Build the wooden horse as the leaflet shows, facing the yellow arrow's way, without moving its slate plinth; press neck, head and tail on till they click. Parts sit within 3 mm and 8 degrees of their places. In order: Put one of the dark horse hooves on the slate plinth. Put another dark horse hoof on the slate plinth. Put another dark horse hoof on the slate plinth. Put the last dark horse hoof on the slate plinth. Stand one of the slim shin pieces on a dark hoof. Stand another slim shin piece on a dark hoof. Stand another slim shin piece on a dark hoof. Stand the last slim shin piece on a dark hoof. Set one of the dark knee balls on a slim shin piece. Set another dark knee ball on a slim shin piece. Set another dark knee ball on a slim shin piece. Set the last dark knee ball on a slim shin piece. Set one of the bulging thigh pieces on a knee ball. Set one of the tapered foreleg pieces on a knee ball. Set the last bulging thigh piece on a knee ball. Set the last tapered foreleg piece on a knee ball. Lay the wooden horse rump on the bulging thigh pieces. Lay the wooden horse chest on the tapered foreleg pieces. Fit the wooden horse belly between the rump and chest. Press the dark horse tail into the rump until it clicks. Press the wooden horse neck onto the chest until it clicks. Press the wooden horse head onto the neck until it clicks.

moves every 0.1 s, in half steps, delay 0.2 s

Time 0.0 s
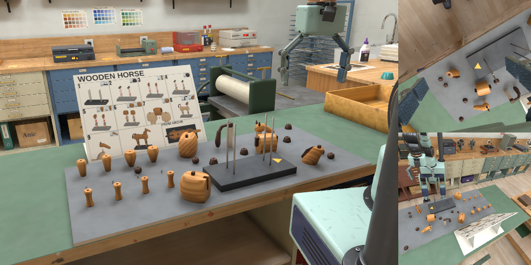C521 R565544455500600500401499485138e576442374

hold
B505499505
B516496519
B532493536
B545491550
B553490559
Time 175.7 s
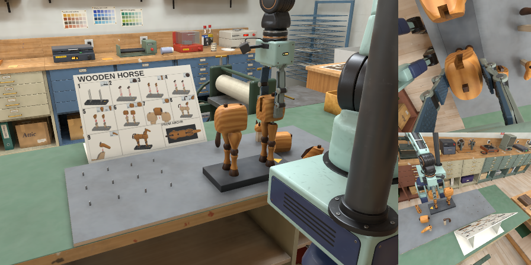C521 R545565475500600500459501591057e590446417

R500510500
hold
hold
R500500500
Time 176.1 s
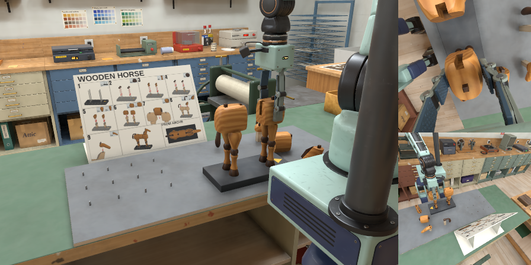C521 R545567475500600500459500591057e590447419

hold
R500500500500500500515
hold
hold
hold
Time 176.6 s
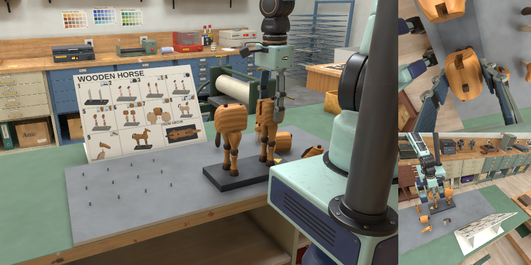C521 R545567475500600500459500591059e590447419

R500496500
R500472500e501494482
R502444502500502500500
R507418512500506500500
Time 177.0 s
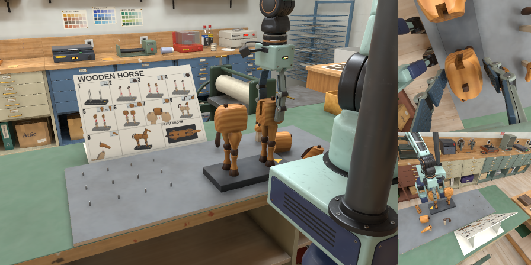C521 R545567475500600500459500591072e590447419

R512412525500508500500e487488463
R526440552498508500500
R542482575498510500500
R544526585498510500500
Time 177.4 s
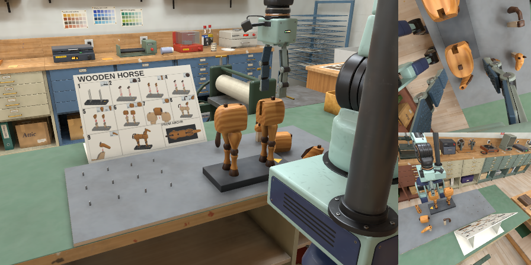C521 R547549479500600500463500593072e587443410

R540556581500508500500
R537574571502508500500e538550583
R535582564502510500500e531550574
R528590556502510500500e523550569
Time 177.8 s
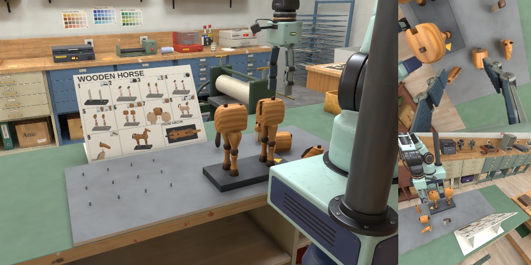C521 R556556497499600498469501595072e596451425

R521594545502508500500e515548563
R514590531504508500500e510542551
R509580519504508500500e505536540
R505564508e502526528
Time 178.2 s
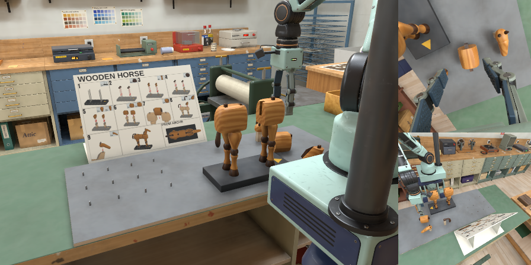C521 R561576508499600498476502597072e602462441

R502544504502504500500e499518518
R500520500
R500506500
R500500500
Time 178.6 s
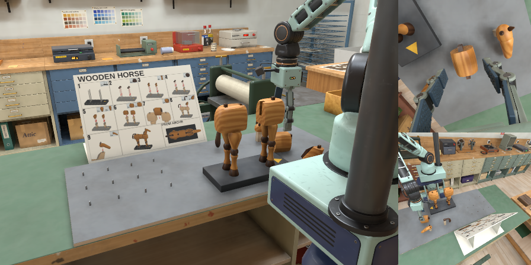C521 R562588510500600499480501598072e602469449

hold
R500504500500500500497
R500520500500500500497
R500540500
R500550500
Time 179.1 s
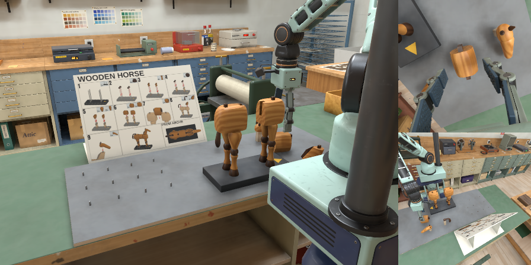C521 R562589510500600499480501598072e602469449

R500552500
R500546500e502524522
R500536500e503520518
R502526500e501514512
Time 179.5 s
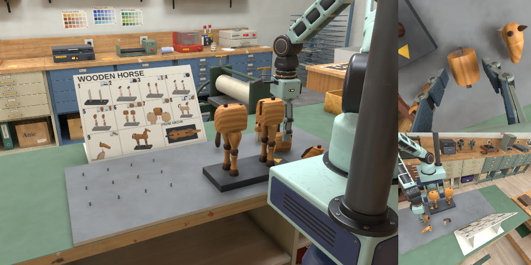C521 R563599510500600499480501598069e601473453

R500518500
hold
R500502500
hold
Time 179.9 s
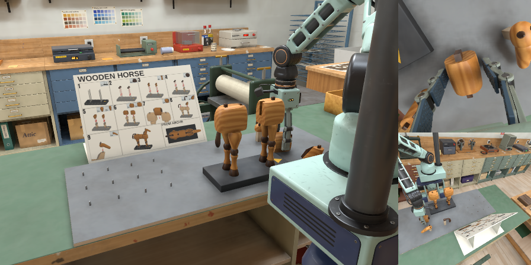C521 R563605510500600499480501598069e602477456

hold
R500500500500500500479
hold
hold
hold
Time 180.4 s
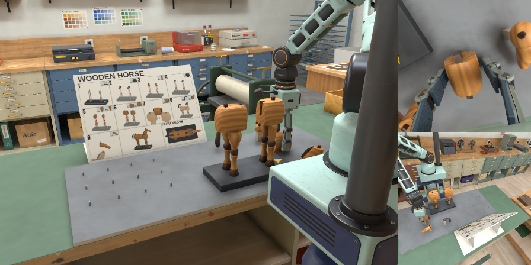C521 R563605510500600499480501598067e602477457

hold
hold
R500486500
R500460498500498500490
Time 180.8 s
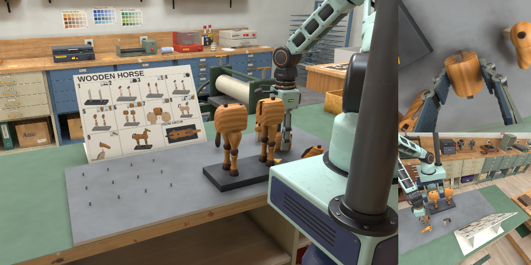C521 R563605510500600499480501598054e602477456

R498430496500496500500
R496406496500494500500e505456458
R493398492500494500500e505456452
R491394487498494500500e498454448
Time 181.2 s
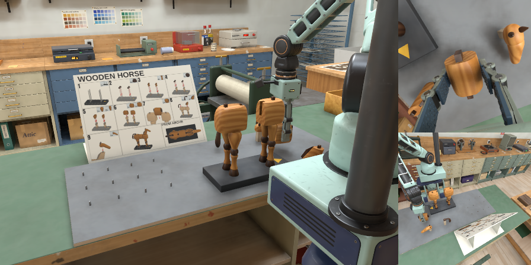C521 R562595509500600500478500598054e602472452

R487398481498492500500e492456450
R480400477498492500500e488456449
R474402468498494500500e482456445
R469408460498494500500e478458443
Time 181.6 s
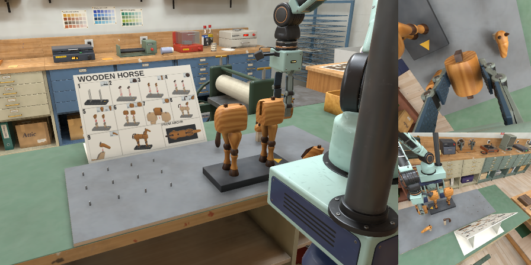C521 R560572506500600500473500596054e601462441

R462418453500492500500e474460442
R456424443500492500500e469460438
R449436434498494500500
R445448428498494500500
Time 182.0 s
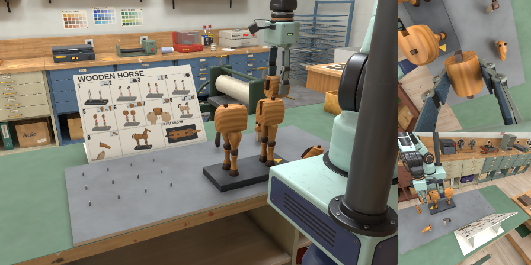C521 R552553497499600500468499595054e597452428

R440458424498494500500e451470431
R438468422498494500500e447474430
R445490428498494500500e446480440
R453518439498494500500e459488461
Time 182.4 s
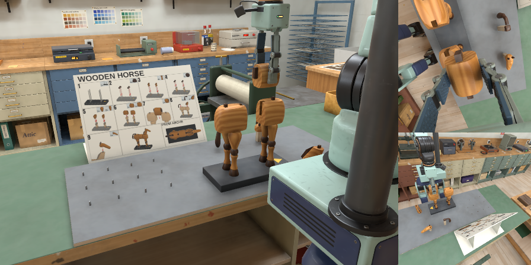C521 R538541478500600500463500593054e583443408

R467534456498494500500
R482536479
R494526494
R498514500
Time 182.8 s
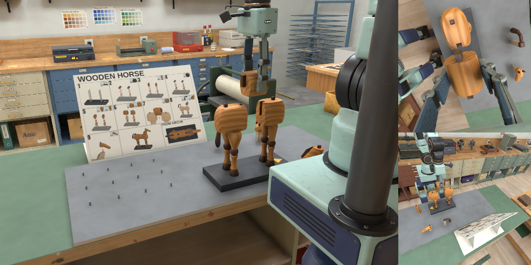C521 R531546469501600500459501591054e577441403

hold
hold
hold
hold
hold
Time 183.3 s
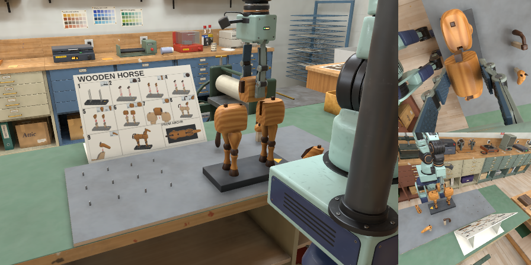C521 R531549469500600499459501591054e578441405

R500504500500498500500
R500508500
R500510500
R500510500
R500510500
R500512502
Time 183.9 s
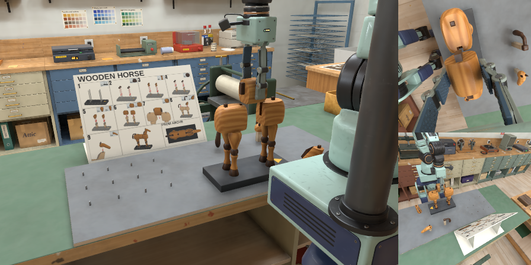C521 R531550469500600499458501591054e579442406

R500512502
R500510500
R500510500
R500510500
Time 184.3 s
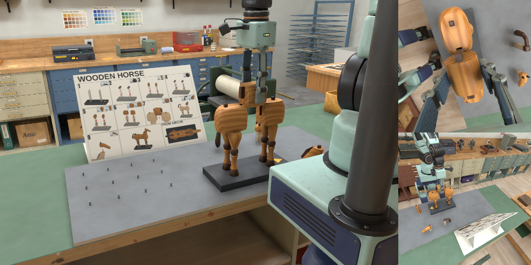C521 R531553469500600499459501591054e580442409

R500510500
R500510500
R500510498
R500512500
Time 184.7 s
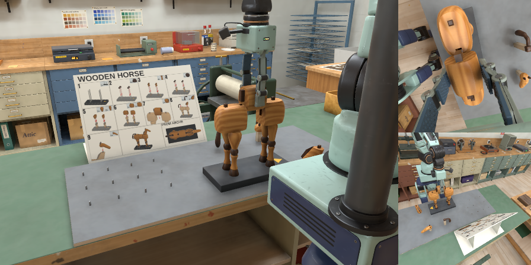C521 R531555469500600499459501591054e581443411

R500512500
R500510500
R500510500
R500510500
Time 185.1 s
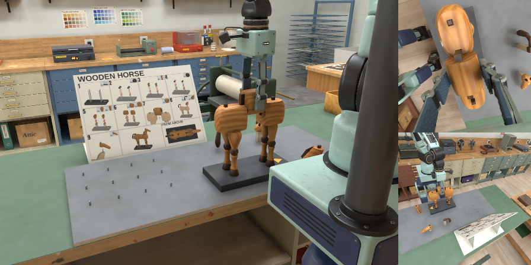C521 R531558469500600499458501591054e582443413

R500510500
R500510500
R500512500
R500512500
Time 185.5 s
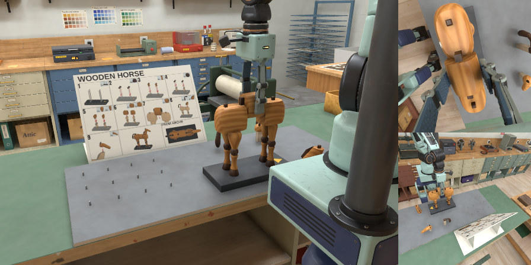C521 R531560469500600499459501591054e582444415

R500510500
R500510500
R500510500
R498510500
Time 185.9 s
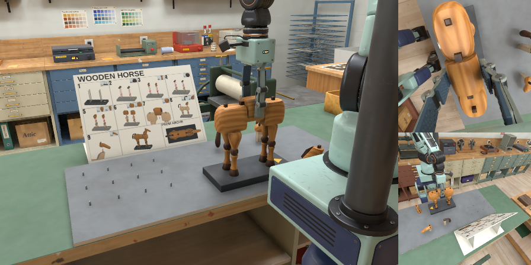C521 R531563469500600499459501591054e583445417

R500510500
R500510500
R500512500
R500508500
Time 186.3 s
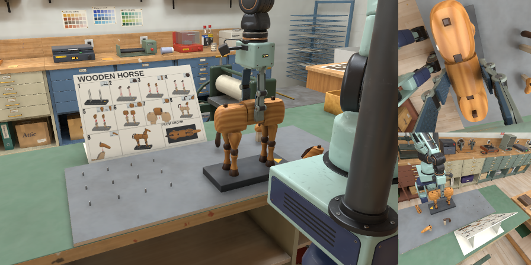C521 R531565469500600499459501591054e583445419

hold
hold
R500500500500500500516
R500500500
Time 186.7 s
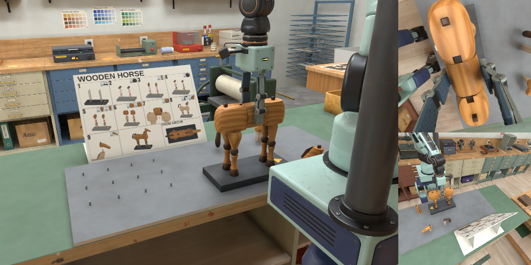C521 R531567469500600499459501591054e583446420

hold
hold
hold
hold
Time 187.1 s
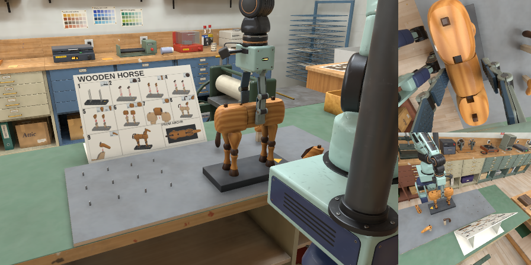C521 R531567469500600499459501591070e583446420

R500492500
R500468500e502492476
R498440506
R497420518
R491422537
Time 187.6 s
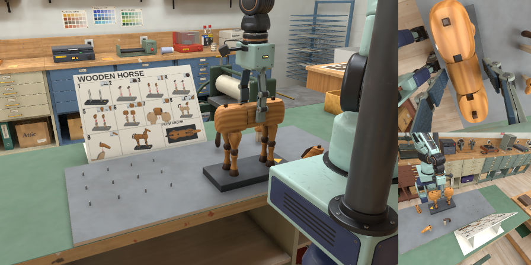C521 R531564469500600500458500591070e583445418

R485450567
R482494590e530540604
R481532596e521554619
R480554590e504556608
